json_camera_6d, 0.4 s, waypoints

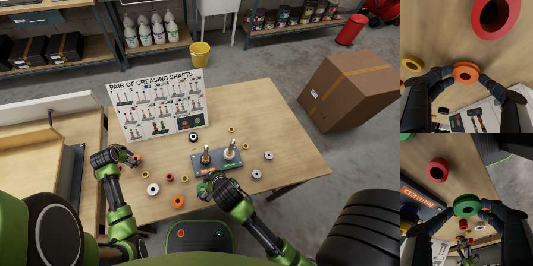R 16 240 770, -40 45 80, -26 78 -57, 43, tips 0 -30 145, 12 32 147, -12 28 146. L -334 128 900, 31 32 89, -64 -62 45, 44, tips 0 31 145, 12 -32 146, -12 -29 146. Base. Head 0 58. Camera 857, 0 -52 -85
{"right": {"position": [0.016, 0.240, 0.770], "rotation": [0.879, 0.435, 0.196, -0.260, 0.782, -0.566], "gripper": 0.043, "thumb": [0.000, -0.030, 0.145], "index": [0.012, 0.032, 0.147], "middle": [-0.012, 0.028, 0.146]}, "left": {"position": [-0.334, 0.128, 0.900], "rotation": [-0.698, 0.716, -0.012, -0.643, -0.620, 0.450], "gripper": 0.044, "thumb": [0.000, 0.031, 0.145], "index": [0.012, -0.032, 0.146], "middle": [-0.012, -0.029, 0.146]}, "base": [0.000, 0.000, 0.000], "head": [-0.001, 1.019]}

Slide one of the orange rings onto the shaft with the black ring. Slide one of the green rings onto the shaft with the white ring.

{"right": {"position": [0.053, 0.148, 0.715], "rotation": [0.880, 0.434, 0.196, -0.260, 0.783, -0.566], "gripper": 0.029, "thumb": [0.000, -0.021, 0.143], "index": [0.012, 0.021, 0.145], "middle": [-0.012, 0.024, 0.145]}, "left": {"position": [-0.334, 0.126, 0.897], "rotation": [-0.698, 0.716, -0.012, -0.644, -0.620, 0.448], "gripper": 0.027, "thumb": [0.000, 0.023, 0.144], "index": [0.012, -0.024, 0.146], "middle": [-0.012, -0.024, 0.146]}, "base": [0.000, 0.000, 0.000], "head": [0.000, 1.019]}
